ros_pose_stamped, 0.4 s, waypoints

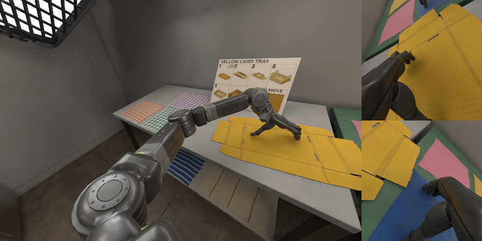R 682 -147 854, 1 0 -100, 94 34 1, 96, tips 15 -12 123, 21 106 124, 4 106 125, -13 107 122, -28 104 102. L 651 188 848, 1 -1 -100, -62 78 -1, 96, tips 15 36 106, 21 -129 107, 4 -130 108, -13 -131 105, -30 -124 85. Base. Head 55 30. Camera 130 74 1280, 41 71 -58, 81 -57 -14
right_pose: {position: {x: 0.6818, y: -0.1469, z: 0.8538}, orientation: {x: 0.573, y: 0.820, z: 0.004, w: 0.002}}
right_gripper: {position: 0.0960}
right_thumb: {thumb_x: 0.0150, thumb_y: -0.0120, thumb_z: 0.1231}
right_index: {index_x: 0.0211, index_y: 0.1056, index_z: 0.1242}
right_middle: {middle_x: 0.0038, middle_y: 0.1061, middle_z: 0.1252}
right_ring: {ring_x: -0.0125, ring_y: 0.1067, ring_z: 0.1216}
right_little: {little_x: -0.0281, little_y: 0.1044, little_z: 0.1022}
left_pose: {position: {x: 0.6512, y: 0.1883, z: 0.8478}, orientation: {x: -0.329, y: 0.944, z: -0.006, w: 0.004}}
left_gripper: {position: 0.0960}
left_thumb: {thumb_x: 0.0150, thumb_y: 0.0363, thumb_z: 0.1063}
left_index: {index_x: 0.0210, index_y: -0.1295, index_z: 0.1071}
left_middle: {middle_x: 0.0037, middle_y: -0.1303, middle_z: 0.1077}
left_ring: {ring_x: -0.0127, ring_y: -0.1306, ring_z: 0.1046}
left_little: {little_x: -0.0302, little_y: -0.1236, little_z: 0.0851}
base: {forward: 0.0000, left: 0.0000, turn_left: 0.000}
head: {pan: 0.960, tilt: 0.524}

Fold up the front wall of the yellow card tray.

right_pose: {position: {x: 0.6814, y: -0.1469, z: 0.8509}, orientation: {x: 0.572, y: 0.820, z: -0.001, w: -0.002}}
right_thumb: {thumb_x: 0.0149, thumb_y: -0.0120, thumb_z: 0.1231}
right_middle: {middle_x: 0.0048, middle_y: 0.1081, middle_z: 0.1252}
left_pose: {position: {x: 0.6516, y: 0.1878, z: 0.8458}, orientation: {x: -0.329, y: 0.944, z: -0.007, w: 0.004}}
left_thumb: {thumb_x: 0.0149, thumb_y: 0.0365, thumb_z: 0.1060}
left_index: {index_x: 0.0209, index_y: -0.1298, index_z: 0.1078}
left_middle: {middle_x: 0.0038, middle_y: -0.1303, middle_z: 0.1076}
left_ring: {ring_x: -0.0126, ring_y: -0.1299, ring_z: 0.1049}
left_little: {little_x: -0.0303, little_y: -0.1251, little_z: 0.0831}
head: {pan: 0.959, tilt: 0.524}
